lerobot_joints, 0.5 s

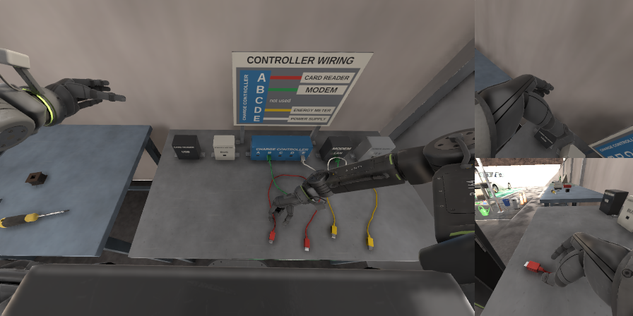R joints 83 44 -143 100 -9 33 99, 288 -138 42, -63 21 -75, 32 95 0, 19, tips 12 17 105, 13 61 105, 5 36 62, -8 33 56, -18 33 50. L joints -10 74 30 141 52 -64 121, 468 294 432, 62 -64 -45, -67 -73 11, 81, tips 13 10 103, 18 -89 104, 3 -89 105, -11 -90 102, -24 -88 86. Torso joints 823. Base. Camera 125 2 663, 57 1 -82, 2 -100 0
{"right_j1.pos": 83.2, "right_j2.pos": 44.0, "right_j3.pos": -143.5, "right_j4.pos": 100.3, "right_j5.pos": -8.8, "right_j6.pos": 33.1, "right_j7.pos": 99.5, "right_grip.pos": 23, "right_thumb_x.pos": 12.3, "right_thumb_y.pos": 17.2, "right_thumb_z.pos": 104.7, "right_index_x.pos": 12.8, "right_index_y.pos": 60.9, "right_index_z.pos": 105.3, "right_middle_x.pos": 5.5, "right_middle_y.pos": 36.4, "right_middle_z.pos": 62.5, "right_ring_x.pos": -8.3, "right_ring_y.pos": 33.5, "right_ring_z.pos": 55.5, "right_little_x.pos": -17.7, "right_little_y.pos": 32.6, "right_little_z.pos": 49.7, "left_j1.pos": -9.8, "left_j2.pos": 73.7, "left_j3.pos": 29.7, "left_j4.pos": 141.0, "left_j5.pos": 52.4, "left_j6.pos": -64.0, "left_j7.pos": 121.0, "left_grip.pos": 100, "left_thumb_x.pos": 12.6, "left_thumb_y.pos": 10.3, "left_thumb_z.pos": 103.3, "left_index_x.pos": 17.8, "left_index_y.pos": -89.0, "left_index_z.pos": 104.3, "left_middle_x.pos": 3.3, "left_middle_y.pos": -89.5, "left_middle_z.pos": 105.3, "left_ring_x.pos": -10.6, "left_ring_y.pos": -90.1, "left_ring_z.pos": 102.1, "left_little_x.pos": -23.6, "left_little_y.pos": -87.9, "left_little_z.pos": 85.7, "t1.pos": 823.2, "forward.pos": 0.0, "left.pos": 0.0, "turn_left.pos": 0.0}

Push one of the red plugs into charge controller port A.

{"right_j1.pos": 76.5, "right_j2.pos": 47.2, "right_j3.pos": -140.2, "right_j4.pos": 105.8, "right_j5.pos": -14.4, "right_j6.pos": 21.1, "right_j7.pos": 105.8, "right_grip.pos": 8, "right_thumb_x.pos": 12.9, "right_thumb_y.pos": 23.6, "right_thumb_z.pos": 103.9, "right_index_x.pos": 13.3, "right_index_y.pos": 54.5, "right_index_z.pos": 104.5, "right_middle_x.pos": 4.9, "right_middle_y.pos": 36.4, "right_middle_z.pos": 61.2, "right_ring_x.pos": -8.2, "right_ring_y.pos": 34.1, "right_ring_z.pos": 54.3, "right_little_x.pos": -17.5, "right_little_y.pos": 32.6, "right_little_z.pos": 49.7, "left_j1.pos": -10.0, "left_j2.pos": 73.5, "left_j3.pos": 29.5, "left_j4.pos": 141.0, "left_j5.pos": 52.1, "left_j6.pos": -63.9, "left_j7.pos": 120.9, "left_grip.pos": 100, "left_thumb_x.pos": 12.6, "left_thumb_y.pos": 10.3, "left_thumb_z.pos": 103.3, "left_index_x.pos": 17.8, "left_index_y.pos": -89.0, "left_index_z.pos": 104.3, "left_middle_x.pos": 3.3, "left_middle_y.pos": -89.5, "left_middle_z.pos": 105.3, "left_ring_x.pos": -10.6, "left_ring_y.pos": -90.1, "left_ring_z.pos": 102.1, "left_little_x.pos": -23.6, "left_little_y.pos": -87.9, "left_little_z.pos": 85.8, "t1.pos": 825.0, "forward.pos": 0.0, "left.pos": 0.0, "turn_left.pos": 0.0}
